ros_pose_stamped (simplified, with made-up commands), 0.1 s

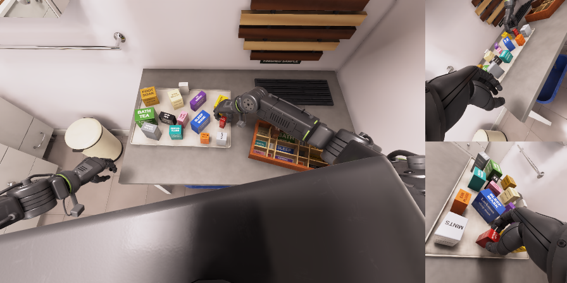R 492 -135 61, 0 0 -100, 63 78 0, 27, tips 13 19 104, 20 59 105, 5 60 105, -8 34 56, -18 32 50. L 323 284 140, 8 -6 -99, -78 61 -10, 12, tips 13 -26 105, 20 -52 105, 6 -51 105, -9 -34 56, -18 -33 50. Base. Head -12 66. Camera 111 -11 728, 40 -8 -91, -20 -98 0
right_pose: {position: {x: 0.4919, y: -0.1353, z: 0.0615}, orientation: {x: -0.333, y: -0.943, z: 0.002, w: 0.001}}
right_gripper: {position: 0.0273}
right_thumb: {thumb_x: 0.0126, thumb_y: 0.0194, thumb_z: 0.1044}
right_index: {index_x: 0.0200, index_y: 0.0589, index_z: 0.1055}
right_middle: {middle_x: 0.0051, middle_y: 0.0596, middle_z: 0.1049}
right_ring: {ring_x: -0.0080, ring_y: 0.0337, ring_z: 0.0555}
right_little: {little_x: -0.0177, little_y: 0.0324, little_z: 0.0501}
left_pose: {position: {x: 0.3230, y: 0.2840, z: 0.1404}, orientation: {x: -0.437, y: 0.898, z: -0.046, w: 0.024}}
left_gripper: {position: 0.0124}
left_thumb: {thumb_x: 0.0125, thumb_y: -0.0265, thumb_z: 0.1045}
left_index: {index_x: 0.0201, index_y: -0.0518, index_z: 0.1048}
left_middle: {middle_x: 0.0057, middle_y: -0.0512, middle_z: 0.1051}
left_ring: {ring_x: -0.0086, ring_y: -0.0337, ring_z: 0.0556}
left_little: {little_x: -0.0183, little_y: -0.0330, little_z: 0.0500}
base: {forward: 0.0000, left: 0.0000, turn_left: 0.000}
head: {pan: -0.202, tilt: 1.151}

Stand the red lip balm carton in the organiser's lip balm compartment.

right_pose: {position: {x: 0.4926, y: -0.1357, z: 0.0609}, orientation: {x: -0.333, y: -0.943, z: 0.002, w: 0.001}}
right_gripper: {position: 0.0185}
right_thumb: {thumb_x: 0.0125, thumb_y: 0.0232, thumb_z: 0.1044}
right_index: {index_x: 0.0200, index_y: 0.0529, index_z: 0.1055}
right_middle: {middle_x: 0.0051, middle_y: 0.0555, middle_z: 0.1049}
right_ring: {ring_x: -0.0080, ring_y: 0.0338, ring_z: 0.0550}
right_little: {little_x: -0.0173, little_y: 0.0325, little_z: 0.0495}
left_pose: {position: {x: 0.3231, y: 0.2840, z: 0.1403}, orientation: {x: -0.437, y: 0.898, z: -0.046, w: 0.024}}
left_gripper: {position: 0.0121}
left_thumb: {thumb_x: 0.0126, thumb_y: -0.0263, thumb_z: 0.1041}
left_middle: {middle_x: 0.0057, middle_y: -0.0508, middle_z: 0.1044}
left_ring: {ring_x: -0.0086, ring_y: -0.0337, ring_z: 0.0557}
left_little: {little_x: -0.0181, little_y: -0.0331, little_z: 0.0501}
base: {forward: 0.0000, left: -0.0001, turn_left: 0.000}
head: {pan: -0.202, tilt: 1.150}
